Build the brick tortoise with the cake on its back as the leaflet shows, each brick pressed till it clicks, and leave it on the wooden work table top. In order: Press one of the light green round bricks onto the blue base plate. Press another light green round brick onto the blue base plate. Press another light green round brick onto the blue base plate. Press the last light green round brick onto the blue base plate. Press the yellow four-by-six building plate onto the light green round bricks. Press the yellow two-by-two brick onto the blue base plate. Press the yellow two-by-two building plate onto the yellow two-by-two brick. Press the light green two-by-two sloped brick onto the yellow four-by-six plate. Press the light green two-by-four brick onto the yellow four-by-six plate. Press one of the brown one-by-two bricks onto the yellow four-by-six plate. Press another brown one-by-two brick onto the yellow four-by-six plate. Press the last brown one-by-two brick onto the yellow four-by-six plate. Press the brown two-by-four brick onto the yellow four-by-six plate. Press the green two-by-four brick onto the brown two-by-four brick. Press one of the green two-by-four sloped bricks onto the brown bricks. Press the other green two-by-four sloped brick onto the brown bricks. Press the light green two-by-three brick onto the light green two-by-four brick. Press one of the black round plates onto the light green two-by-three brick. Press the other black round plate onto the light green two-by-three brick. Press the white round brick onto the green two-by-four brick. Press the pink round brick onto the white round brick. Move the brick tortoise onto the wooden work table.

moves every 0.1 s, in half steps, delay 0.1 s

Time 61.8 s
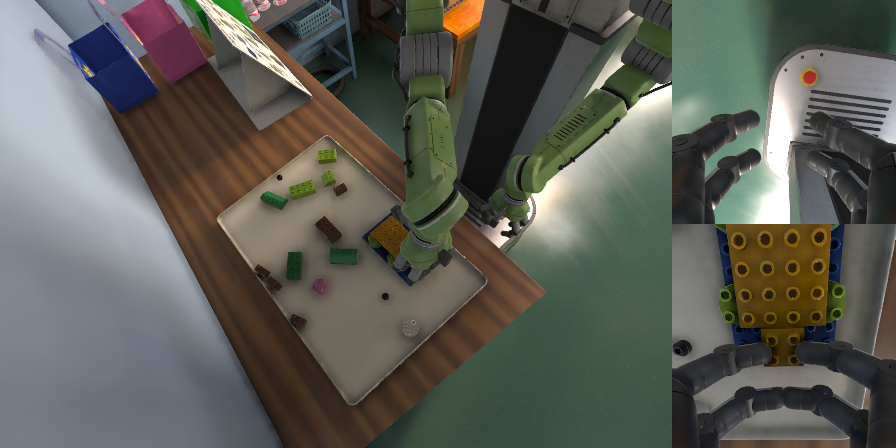C563 R517679310499600499578502563016t518484631i518516631m482506627r482493627e522618388 L579739359500600500428500570040t518528646i518472646m482472646r482528646e632632393

R501506502
R500512503
R499518506
R501524507
R499526508
R499526508
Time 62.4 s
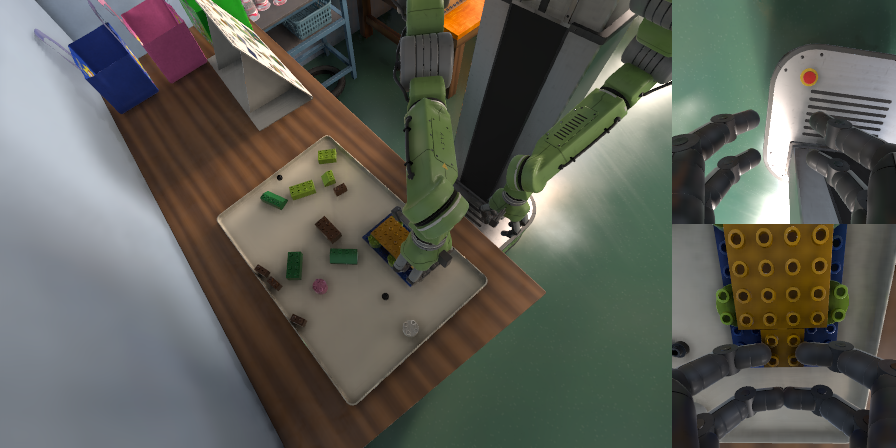C563 R517680310498600498578503563017t518484630i518516629m482506627r482493627e522618388 L579739359500600500428500570040t518528646i518472646m482472646r482528646e631632393

R499526508
hold
hold
R499510506t500504499i500494499m500498499r500502499
R498498504t500500501i500499500m500499500r500501500
R500492503t500499500i500501500m500501500r500499500
